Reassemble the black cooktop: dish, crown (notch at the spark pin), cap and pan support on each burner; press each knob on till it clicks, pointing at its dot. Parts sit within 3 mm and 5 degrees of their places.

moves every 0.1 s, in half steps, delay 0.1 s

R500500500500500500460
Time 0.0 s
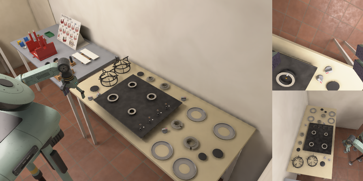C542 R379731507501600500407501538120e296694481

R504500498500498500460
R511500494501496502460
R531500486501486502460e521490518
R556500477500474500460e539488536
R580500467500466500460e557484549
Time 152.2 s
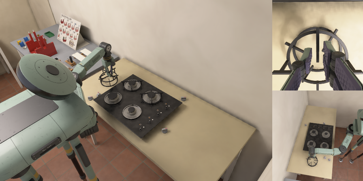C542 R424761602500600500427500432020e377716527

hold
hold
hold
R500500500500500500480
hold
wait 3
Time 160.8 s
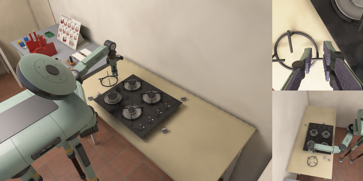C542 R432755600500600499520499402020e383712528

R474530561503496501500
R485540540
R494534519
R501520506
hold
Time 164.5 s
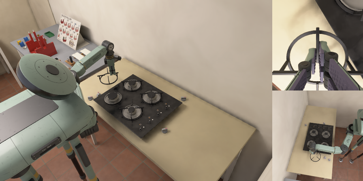C542 R432751590500600501515501401004e373709524

R522462405498510501500
R523482402498510501500
R523492398497510499500
R524498395497512499500
R525500397498512501500
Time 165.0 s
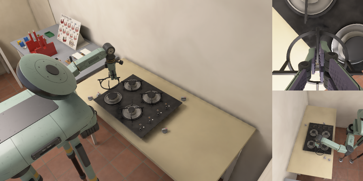C542 R438745563500600501505501400004e362704516

R524502399496510502500
R521504410496508500500
R515518433497508499500
R512534455
R507546478
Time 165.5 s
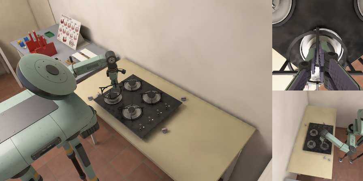C542 R443750542500600501498501400004e358705514

R501548493
R499536498
R500520500
hold
hold
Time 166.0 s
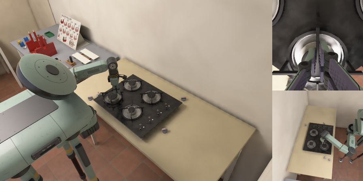C542 R443758541500600500498500400004e357708515

R500498500
hold
R500500500
R500504500
R500508500
R500508500
R500508500
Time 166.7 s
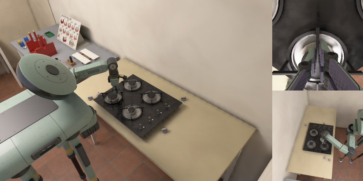C542 R443759541500600500498500400004e357709515

R499508498
R499508498
R500506500
R500508500
R500508500
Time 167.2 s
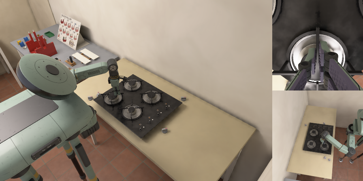C542 R443761541500600500498500400004e357710515

R500506500
R500502500
R500502500
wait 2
R500502500500500500519
R500500500
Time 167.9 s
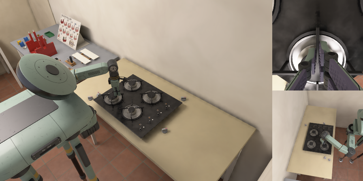C542 R443762541500600500498500400004e357710515

hold
R500496500
R500486500
R498478501500502500500
R489470506500510500500
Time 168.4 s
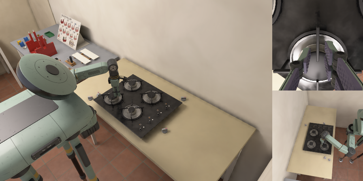C542 R443760541500600500497500400025e357709515

R475470513500522500500
R458480524500538500500
R443492532500552500500e470508477
R434500537500560500500e464502469
R430500539500564500500e467504472
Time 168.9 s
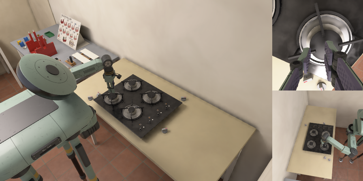C542 R430755548501600500460500408025e350710510

R428500540499566503500e471494470
R427502541499568503500e474498473
R430504539500566500500e474512477
R430512539500566500500e475502475
R434530537500562500500e481506481
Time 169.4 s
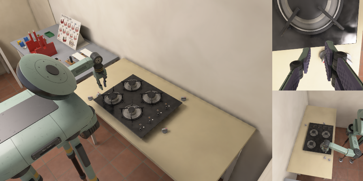C542 R411756560501600500414500449025e343711502

R439548534501558502500
R451560528501546502500
R468560517500530500500
R484542508500514500500
R495522503
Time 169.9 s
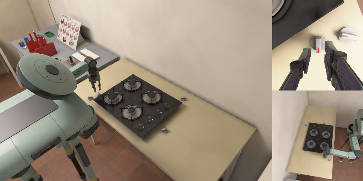C542 R400770566500600499402500482025e339720500

R500508500501502502500
hold
hold
hold
R500504500502498499500
R501510502
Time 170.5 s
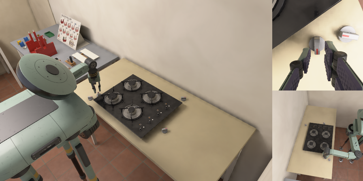C542 R400771566500600500401500483025e339720500

R501522502500498500500
R501532502500496500500
R500536500
R499534498
R500524500
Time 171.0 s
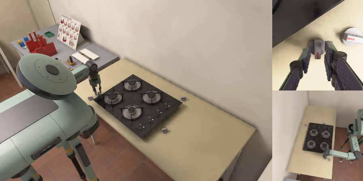C542 R400778566500600500402500481025e338724500

R500512500
R500506500
hold
hold
R500500500500500500475
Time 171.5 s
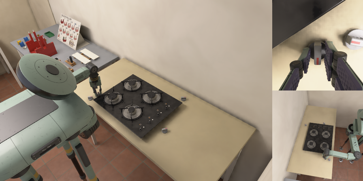C542 R400781566500600501402500481025e338725500

hold
hold
hold
hold
hold
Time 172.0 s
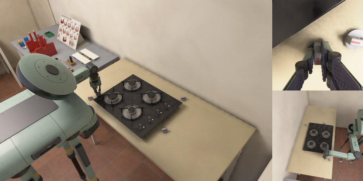C542 R400781566500600500402500481012e338725500

R500498500
R500492500
R502480499
R503454496
R507430492498502501500
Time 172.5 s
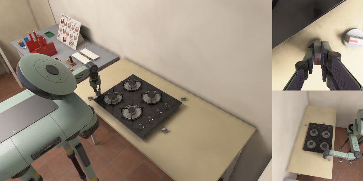C542 R400776566500600501402500481011e338723500

R520414478500508500500
R536416461500512500500
R549428443498516501500
R558442434498520501500
R567464426497522499500
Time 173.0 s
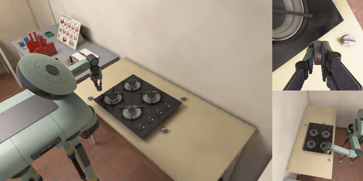C542 R411755554499600501400499493011e340712500

R574482422497524499500
R577494419499526498500
R575500420499524498500
R576502417497524499500
R579500418497526499500e539480531
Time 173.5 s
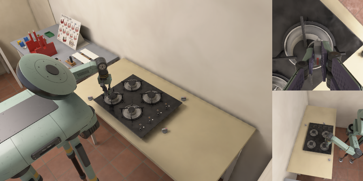C542 R430753532500600501401500516011e346709505

R579502418499526498500
R577502419499524498500
R576500417499526498500
R576500417500526500500
R577500414498526501500e580468540
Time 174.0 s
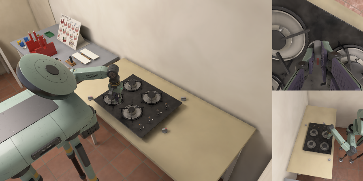C542 R451753509499600501408499539011e362702515

R575502415497524499500e588476539
R572502413499524498500e599506550
R572500413499526498500e608508547
R571500411497526499500e614492533
R566502411497524499500e623504528
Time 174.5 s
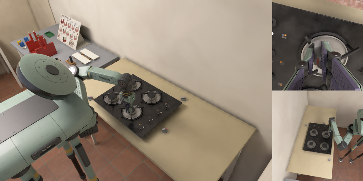C542 R470753485499600501419499559011e390699526

R562512411499524498500e622512522
R556524418499522498500e616506509
R542536437499516498500e596530511
R526546459499510498500e567544512
R512540480499506498500
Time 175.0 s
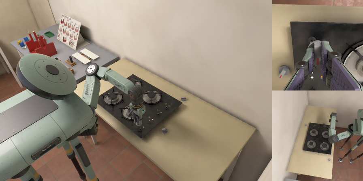C542 R482761466500600500431499572011e419705529

R503522494
hold
R500502500
hold
hold
hold
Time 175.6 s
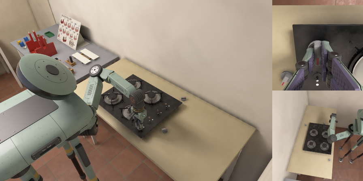C542 R483764465500600500432500573011e420706530

R501504502
R501506502
R500508500
R500510500
R500510500
R500510500
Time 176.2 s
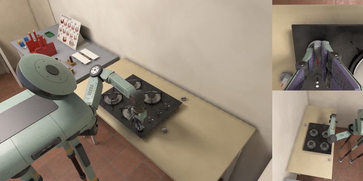C542 R483765465500600500432500573011e420707530

R500514500
R500518500
R500512500
R500510500
R500508500
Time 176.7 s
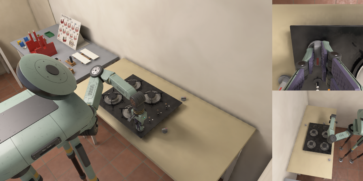C542 R483768465500600500431500573011e420708530

R500512500
R500518500
R501522502
R501524502
R501502502
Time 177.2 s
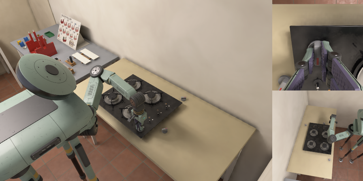C542 R483769465500600500431500573011e420708530

hold
hold
hold
hold
hold
R501500502
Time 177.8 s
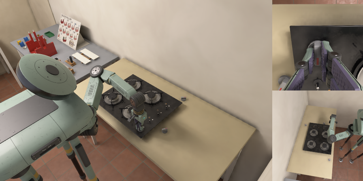C542 R483769465500600500431500573011e420708530

R501498502
hold
hold
R500500500
hold
hold
hold
R500500500500500500513
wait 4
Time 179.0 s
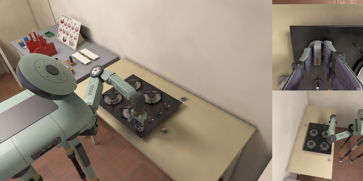C542 R483769465500600500431500573025e420708530

hold
R500496500
R500484500
R501472502
R504460503500502500500
R514458501500506500500
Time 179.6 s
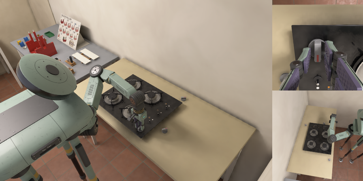C542 R483764465500600500432500573025e420706530

R535474502500514500500
R555490505501522502500
R573500507501530502500
R585500507500536500500
R590500507500538500500
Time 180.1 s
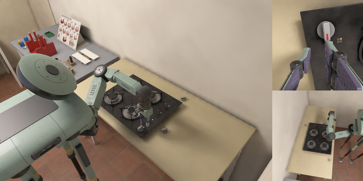C542 R497759467499600500447500585025e433707527

R590506507500538500500
R585516507501536497500
R576530507501532497500
R555546505501524497500
R533550503499514498500
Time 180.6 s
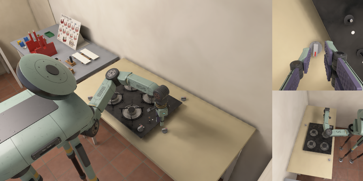C542 R519764468499600500477500597025e449714523

R514534501499506498500
R504518500
R500508500
hold
hold
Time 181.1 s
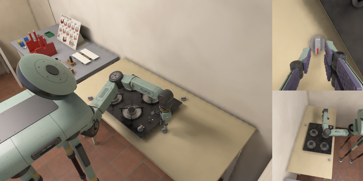C542 R522771469500600500482500598025e450717523

hold
R500504500
R500510500
R500522500500498500500
R499532498500496500500
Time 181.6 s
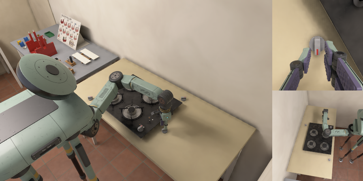C542 R522773469500600500481500598025e450718523

R499536498
R500534500
R500526500
R500514500
hold
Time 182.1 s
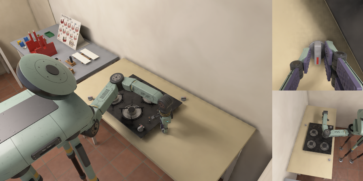C542 R522781468500600500480500598025e450722524

hold
hold
R500500500500500500475
hold
hold
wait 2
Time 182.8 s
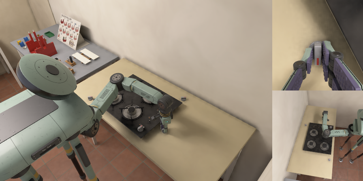C542 R522781468500600500480500598012e450722524

hold
hold
hold
R500494500
R500486500
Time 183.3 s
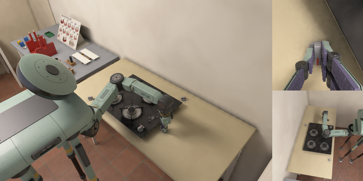C542 R522781468500600500480500598011e450721523

R498464501500498500500
R493436504500496500500
R476420510501484502500
R453424522501468502500
R429444533500452500500
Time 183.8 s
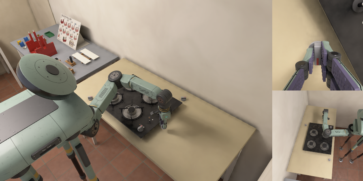C542 R518766470500600500472500596011e445713524

R411472542500442500500
R415496540500444500500
R438512528499458503500
R462516518499474503500
R484512508
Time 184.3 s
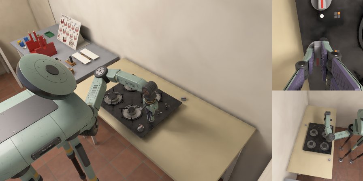C542 R499762479500600500433500574011e424710530

R496506502
hold
hold
R498500501500498500500
hold
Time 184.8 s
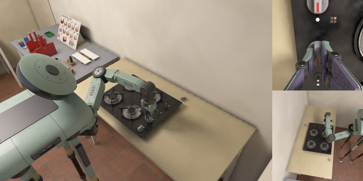C542 R498763480500600500432500573011e424710530

R500500500
R502502499
R501506502
R501508502500502500500
R500510500
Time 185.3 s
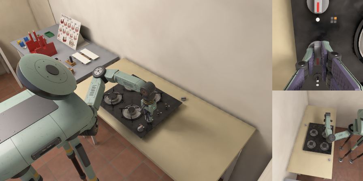C542 R498764480500600500431500573011e424710530

R499510498
R500510500
R501510502
R500510500
R500510500
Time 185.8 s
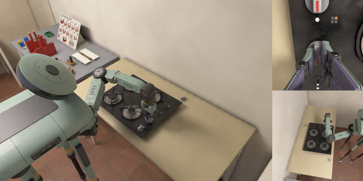C542 R498767480500600500432500573011e424712531

R500510500
R500510500
R500510500
R500514500
R500518500
